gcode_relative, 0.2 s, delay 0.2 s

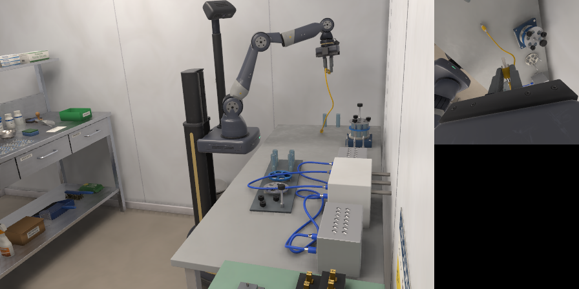R 556 115 368, 7 -17 -98, 98 -16 10, 16. Base. Camera 778 -1991 692, -37 88 -31, 93 36 -9

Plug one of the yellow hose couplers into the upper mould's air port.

G91 G1 X-5.7 Y-12.1 Z30.4 A6.7 B-3.5 C-3.6 S0.2
